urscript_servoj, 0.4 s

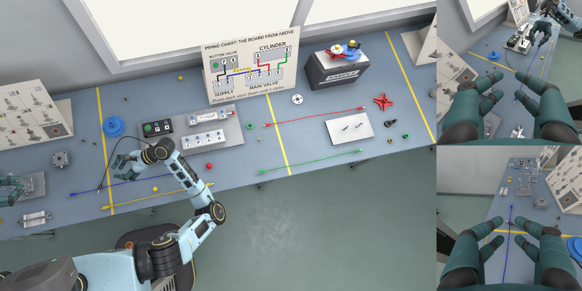R joints 19 36 -15 113 100 -85 34, 406 -82 175, -10 89 -45, 99 11 -1, 17, tips 19 -17 131, 19 17 131, -19 17 131, -19 -17 131. L joints 54 108 -48 130 144 -48 36, 401 234 289, 38 -73 -56, -89 -46 0, 18, tips 19 17 131, 19 -17 131, -19 -17 131, -19 17 131. Torso joints 670. Base. Camera 112 -403 1302, 27 -6 -96, -21 -98 0
servoj([0.3324, 0.6230, -0.2542, 1.9668, 1.7518, -1.4873, 0.6012]) # right
rq_move(215) # right
set_thumb([0.019, -0.017, 0.131]) # right
set_index([0.019, 0.017, 0.131]) # right
set_middle([-0.019, 0.017, 0.131]) # right
set_ring([-0.019, -0.017, 0.131]) # right
servoj([0.9461, 1.8780, -0.8331, 2.2640, 2.5213, -0.8400, 0.6300]) # left
rq_move(214) # left
set_thumb([0.019, 0.017, 0.131]) # left
set_index([0.019, -0.017, 0.131]) # left
set_middle([-0.019, -0.017, 0.131]) # left
set_ring([-0.019, 0.017, 0.131]) # left
set_torso([0.670])
set_base([0.000, 0.000, 0.0000])

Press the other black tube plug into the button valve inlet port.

servoj([0.7057, 0.2567, -0.6311, 1.4549, 1.7225, -1.7033, 0.2983]) # right
servoj([0.9485, 1.8808, -0.8368, 2.2657, 2.5260, -0.8392, 0.6246]) # left
set_index([0.019, -0.016, 0.131]) # left
